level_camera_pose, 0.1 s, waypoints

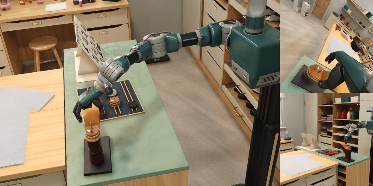R -249 874 1146, -1 100 -2, -99 -1 -11, 67, tips 15 5 124, 23 88 125, 6 88 125, -10 41 63, -22 40 57. Base. Camera 1129, -3 56 83, 100 6 0
R438719537499600498401499489067t500500500i500500500m500500500r500500500l500500500 B500500500

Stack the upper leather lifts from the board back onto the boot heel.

R442714571500600498401499489068t500499500m500501500r500500503l501499503 B500499499
